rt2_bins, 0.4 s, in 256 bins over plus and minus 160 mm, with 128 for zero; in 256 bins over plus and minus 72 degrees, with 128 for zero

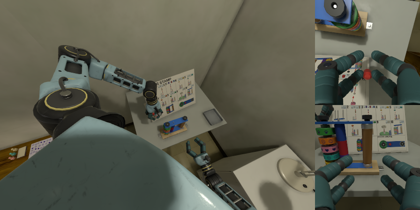R 369 -30 87, 50 86 -5, 86 -50 0, 46, tips 19 -31 131, 19 31 131, -19 31 131, -19 -31 131. L 326 249 175, -7 -16 -99, -92 39 0, 10, tips 19 13 131, 19 -13 131, -19 -14 132, -19 14 131. Base. Head 39 58. Camera 106 45 787, 41 34 -85, 63 -77 0

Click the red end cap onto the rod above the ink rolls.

0 128 128 128 128 128 128 149 128 128 128 128 128 128 128 128 128 128 128 128 150 76 155 128 128 157 231 128 128 128 128 128 128 128 128 128 128 127 128 128 128 128 128 128
